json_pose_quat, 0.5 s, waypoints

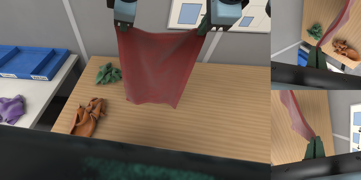R 493 -131 1262, 50 2 -86, 86 3 50, 3. L 487 103 1260, 48 22 -85, -87 -3 -50, 3. Base. Head 8 50. Camera 90 11 1436, 64 9 -77, 14 -99 0
{"right": {"position": [0.493, -0.131, 1.262], "rotation": [0.179, 0.670, 0.695, 0.189], "gripper": 0.003}, "left": {"position": [0.487, 0.103, 1.260], "rotation": [0.255, -0.709, 0.649, -0.105], "gripper": 0.003}, "base": [0.000, 0.000, 0.000], "head": [0.140, 0.874]}

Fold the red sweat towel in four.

{"right": {"rotation": [0.180, 0.669, 0.695, 0.190], "gripper": 0.002}, "left": {"rotation": [0.255, -0.709, 0.649, -0.106]}, "base": [0.000, -0.001, 0.000], "head": [0.139, 0.874]}
